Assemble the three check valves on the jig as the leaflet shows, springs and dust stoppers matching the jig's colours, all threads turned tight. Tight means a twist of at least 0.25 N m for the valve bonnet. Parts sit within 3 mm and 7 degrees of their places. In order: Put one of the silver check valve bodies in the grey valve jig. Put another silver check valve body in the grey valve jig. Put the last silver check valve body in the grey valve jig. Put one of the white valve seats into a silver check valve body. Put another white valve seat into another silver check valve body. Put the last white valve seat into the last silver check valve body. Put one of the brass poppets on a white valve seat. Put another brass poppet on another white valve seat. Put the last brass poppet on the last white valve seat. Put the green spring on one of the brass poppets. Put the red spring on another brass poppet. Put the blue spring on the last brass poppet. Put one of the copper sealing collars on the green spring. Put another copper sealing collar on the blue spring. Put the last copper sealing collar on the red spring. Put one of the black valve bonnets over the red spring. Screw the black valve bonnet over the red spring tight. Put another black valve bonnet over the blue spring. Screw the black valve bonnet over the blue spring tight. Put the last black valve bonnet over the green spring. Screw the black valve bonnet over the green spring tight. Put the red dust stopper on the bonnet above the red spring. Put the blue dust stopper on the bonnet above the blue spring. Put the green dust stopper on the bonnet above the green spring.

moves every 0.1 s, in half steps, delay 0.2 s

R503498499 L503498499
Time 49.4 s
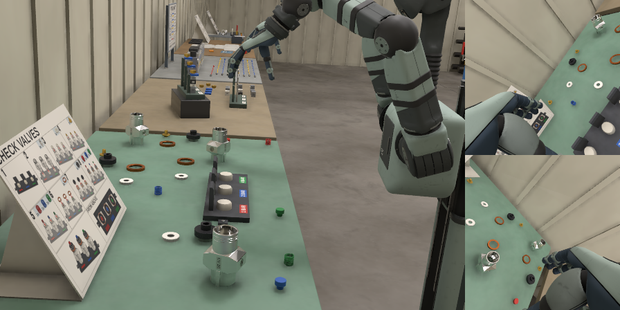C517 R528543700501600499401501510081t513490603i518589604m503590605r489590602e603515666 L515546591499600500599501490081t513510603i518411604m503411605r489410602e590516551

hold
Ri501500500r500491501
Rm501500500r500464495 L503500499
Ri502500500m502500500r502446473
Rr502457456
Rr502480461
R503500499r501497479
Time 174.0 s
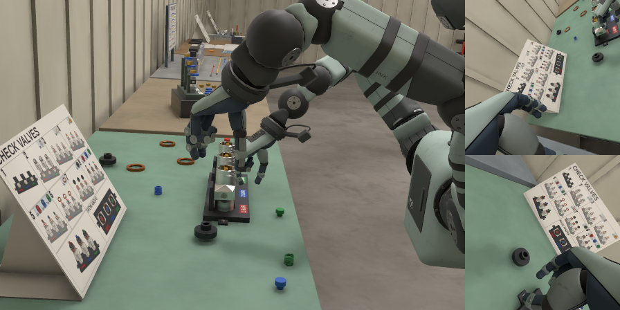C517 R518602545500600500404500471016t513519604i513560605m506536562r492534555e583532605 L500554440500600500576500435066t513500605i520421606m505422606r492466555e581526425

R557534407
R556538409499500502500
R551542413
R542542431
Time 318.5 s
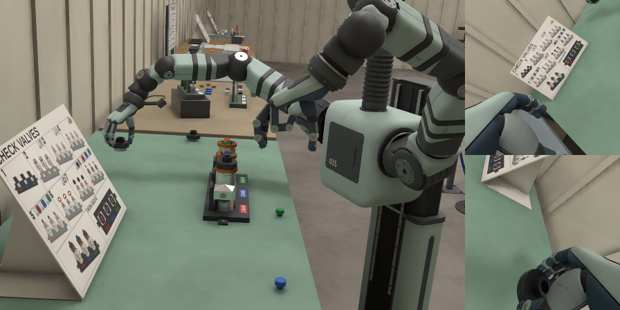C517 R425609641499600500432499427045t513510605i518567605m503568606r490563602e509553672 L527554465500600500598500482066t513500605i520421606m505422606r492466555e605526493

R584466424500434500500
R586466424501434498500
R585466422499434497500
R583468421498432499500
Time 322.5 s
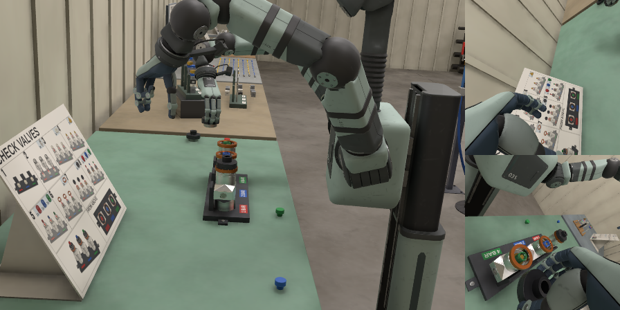C517 R490588643499600500528500404045t513509605i518567605m503568606r490563602e552531679 L468554513500600500576500435066t513500605i520421606m505422606r492466555e549526498

hold
hold
R506496485500490500500
R514494464500480500500
R522490435500464500500
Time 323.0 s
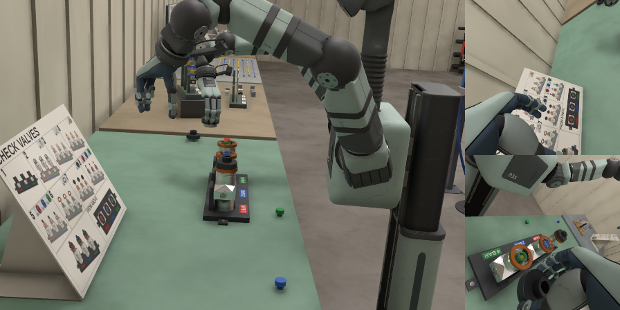C517 R490588643500600500529500404045t513509605i518567605m503568606r490563602e552531679 L468554513500600500576500435066t513500605i520421606m505422606r492466555e549526498

R529486410500450500500
R533486396500442500500
R534488393500440500500
R535494397500440500500
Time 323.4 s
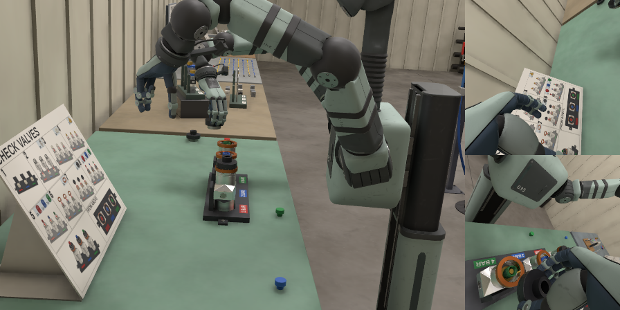C517 R494586629500600500552500415045t513509605i518567605m503568606r490563602e548529672 L468554513500600500576500435066t513500605i520421606m505422606r492466555e549526498

R532502407500446500500
R522512435498460499500
R513520466498474499500
R507514490500486500500
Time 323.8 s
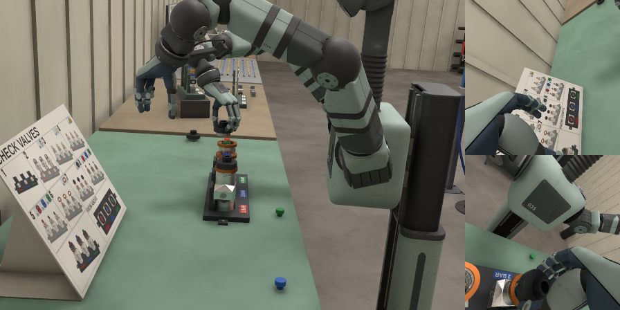C517 R501585607500600501584501446045t513509605i518567605m503568606r490563602e542528655 L468554513500600500576500435066t513500605i520421606m505422606r492466555e549526498

hold
hold
hold
hold
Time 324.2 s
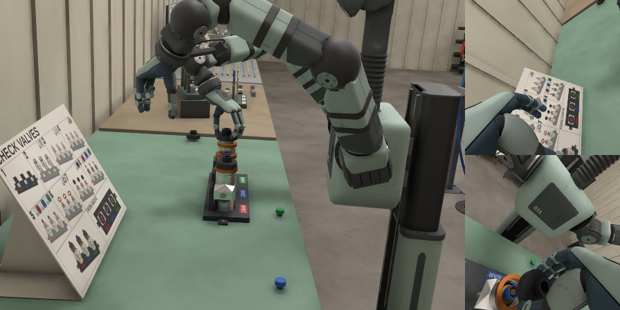C517 R502588602500600500590500457045t513509605i518567605m503568606r490563602e540529650 L468554513500600500576500435066t513500605i520421606m505422606r492466555e549526498

hold
hold
R503498503
hold
hold
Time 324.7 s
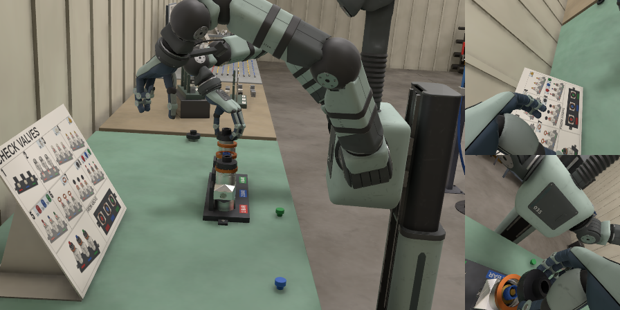C517 R502588602500600500590500457045t513509605i518567605m503568606r490563602e540529651 L468554513500600500576500435066t513500605i520421606m505422606r492466555e549526498

Rt499512498i499494499m501494498
hold
R505508504
R505522509
R505532509
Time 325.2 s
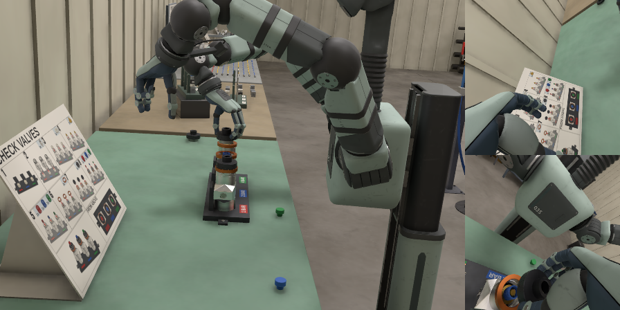C517 R502588602500600500590500457045t512509604i517566605m504567605r490563602e540529651 L468554513500600500576500435066t513500605i520421606m505422606r492466555e549526498

R506534507498500499500
R505530504
R503524503
R504514502
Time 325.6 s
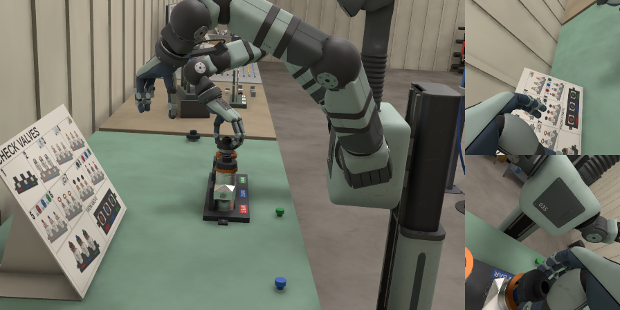C517 R503595603501600500590499457045t512509604i517566605m504567605r490563602e539530651 L468554513500600500576500435066t513500605i520421606m505422606r492466555e549526498

Rt501513499i499495500m501495499r500498500
R502500501
hold
hold
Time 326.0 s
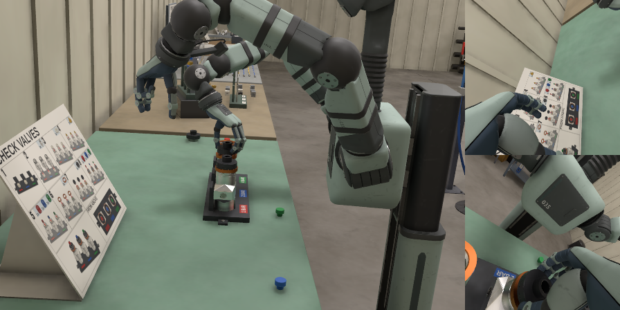C517 R503598603500600500590500457045t512509604i517567605m504568605r490563602e538530651 L468554513500600500576500435066t513500605i520421606m505422606r492466555e549526498

R502502501499544502500
R503502499499590502500e513516595
R504502502500606500500
R504502502500606500500
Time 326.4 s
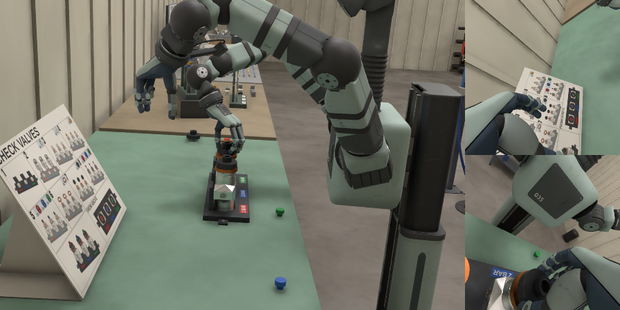C517 R503598603500600500578500438045t513509604i517567605m504568605r489562602e539531655 L468554513500600500576500435066t513500605i520421606m505422606r492466555e549526498

R501502498500606500500
R501502498500606500500
R500502500500606500500
R500500500499606502500e532486516
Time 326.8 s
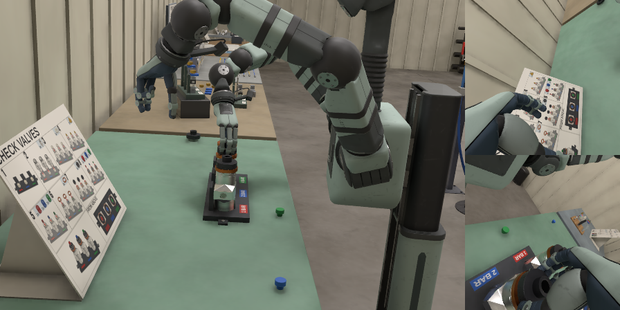C517 R504598602500600500510500400045t513509604i517567605m504568605r489562602e546534676 L468554513500600500576500435066t513500605i520421606m505422606r492466555e549526498

R498500499499608502500
R498502499500606500500
R498500499500604500500
R498500499499606502500
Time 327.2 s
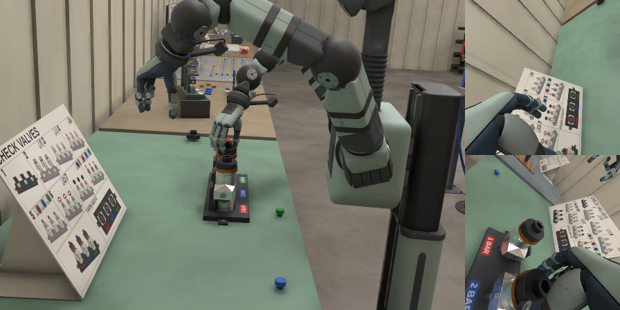C517 R503598601500600500435500424045t513509604i517567605m504568605r489562602e553530679 L468554513500600500576500435066t513500605i520421606m505422606r492466555e549526498

R498500499499606502500m499495499r501497499
R499500502500606500500
R498498504500606500500e501484369
R498498504499606502500
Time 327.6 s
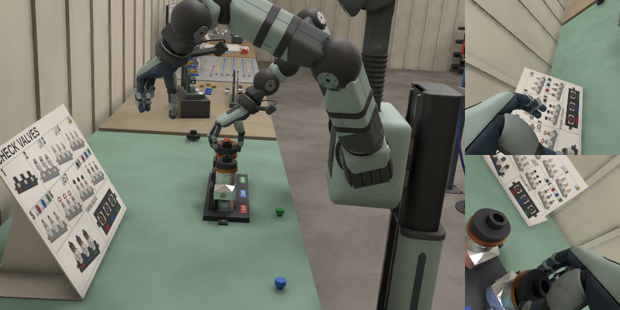C517 R502598601500600500400500493045t513509604i517567605m504568605r490562602e557518658 L468554513500600500576500435066t513500605i520421606m505422606r492466555e549526498

R498500504499606502500
R500500504499598502500t500510499i500496499m500496499r500499500
R502500501499560502500t500503500i500499500m500499500
R502498501500520500500t500499500i500501500m500501500r500501500
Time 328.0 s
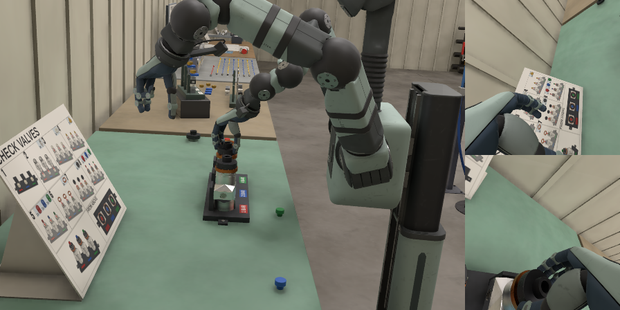C517 R502598602500600500426500567045t513509604i517566605m503568605r490562602e557517631 L468554513500600500576500435066t513500605i520421606m505422606r492466555e549526499

hold
Rt501499500i500501500m500501500r500501500
Ri500501500m500501500r500501500
Rt501497500i500503500m500503500r500503500
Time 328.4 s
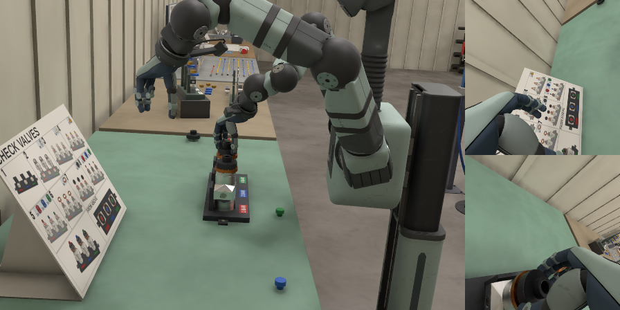C517 R502598602500600500439501579049t512507604i517568605m503569605r490563602e556519624 L468554513500600500576500435066t513500605i520421606m505422606r492466555e549526499

R502500501t500496500i500506500m500505500r500507500
Rt500497500r500510500
Rt500499500
hold
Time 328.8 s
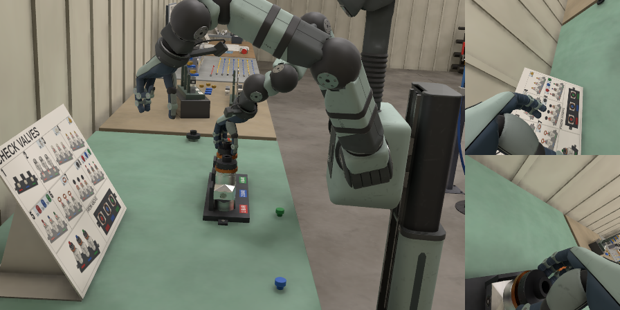C517 R502598601500600500438500579055t513504604i517572606m503573605r490568602e556519624 L468554513500600500576500435066t513500605i520421606m505422606r492466555e549526498

hold
R501498503500456500500i501500500
R503496503500412500500
R507496505500398500500e510482611
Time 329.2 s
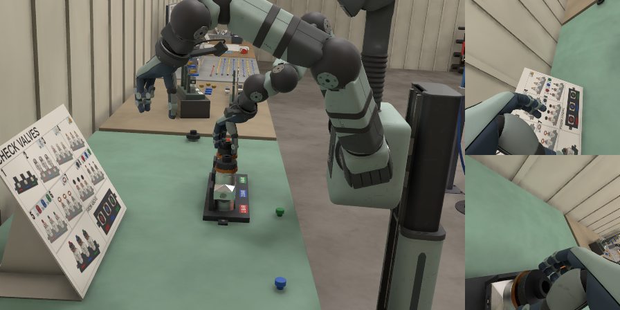C517 R501599601500600500435500576058t513504604i517574605m503574605r490574602e556519624 L468554513500600500576500435066t513500605i520421606m505422606r492466555e549526498

R507498503500396500500e499498620
R504498500500396500500t500501500e494514627
R504500500500398500500
R504500500500396500500
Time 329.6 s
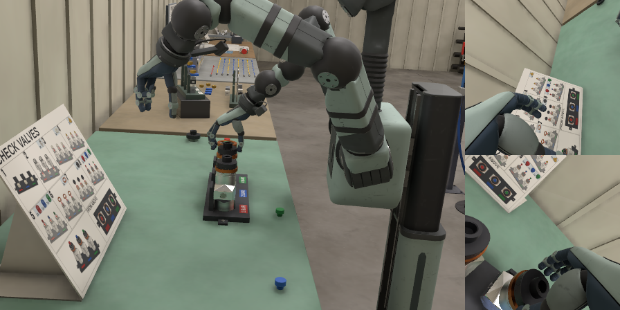C517 R502598602500600500400500508058t513504604i518574605m503574605r490574602e558516646 L468554513500600500576500435066t513500605i520421606m505422606r492466555e549526498

R505500502501396498500
R505500504501396498500
R505500504500396500500
R503500503500396500500
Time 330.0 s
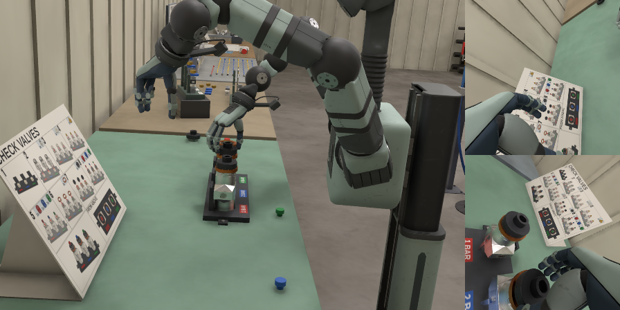C517 R503598601501600500424500435057t513504604i518574605m503574605r490574602e556524672 L468554513500600500576500435066t513500605i520421606m505422606r492466555e549526498

R503500503500396500500e461534505
R503500503500396500500
R503500503500396500500
R503498503500396500500
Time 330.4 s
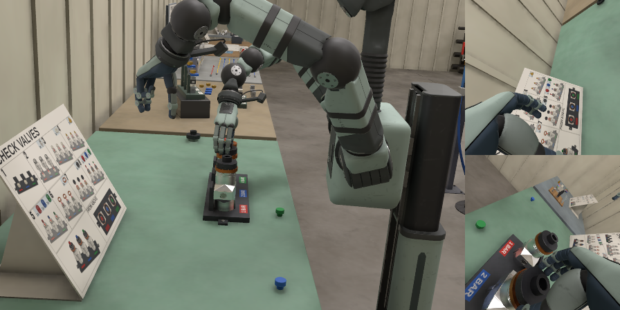C517 R503598602500600500492500400057t513505604i518574605m503574605r490574602e550533680 L468554513500600500576500435066t513500605i520421606m505422606r492466555e549526498

R503498503500396500500
R501500503500396500500
R501498503500396500500
R501498503500396500500
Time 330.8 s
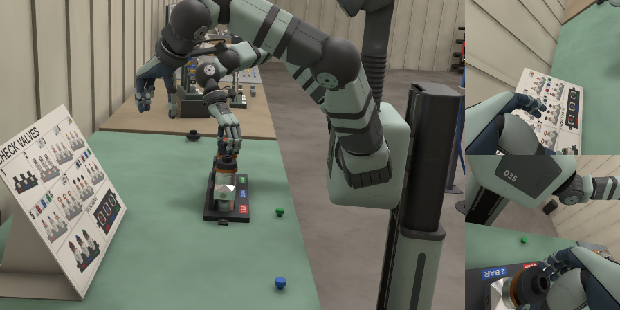C517 R503598603500600499566500425057t513505604i518574605m503574605r490574602e541533666 L468554513500600500576500435066t513500605i520421606m505422606r492466555e549526498

R500498504502404501500
R502498505502440501500
hold
R503500503500498500500
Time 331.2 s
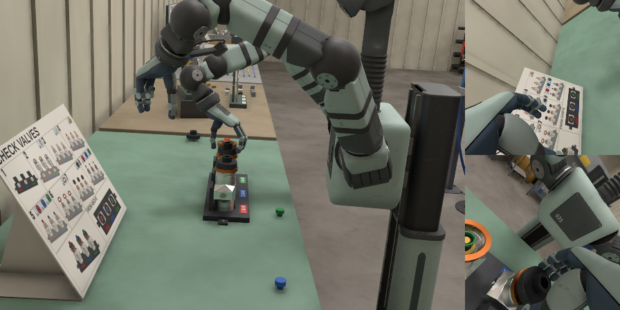C517 R502598603500600500599500488057t513505604i518574605m503574605r490574602e538530643 L468554513500600500576500435066t513500605i520421606m505422606r492466555e549526498

hold
Rt500501500i500499500m500499500r500499500
R504502500t500505500i500498500
R505502502501500498500t500501500i500499500
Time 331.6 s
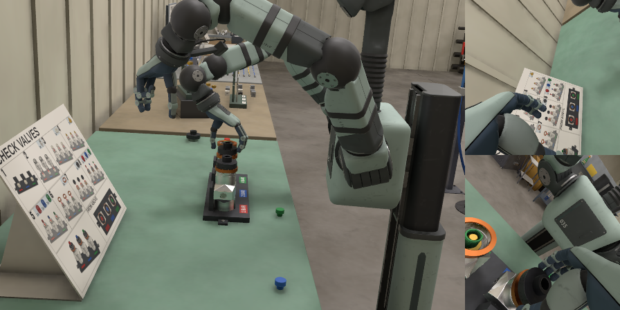C517 R502598603500600500600500491057t513505604i518574605m503574605r490574602e538530640 L468554513500600500576500435066t513500605i520421606m505422606r492466555e549526499

Rt500504500i500496500m500496500r500496500
R503500503t500505500i500495500m500495500r500495500
Rm500495500r500495500
Rt500505500i500495500m500501500r500495500
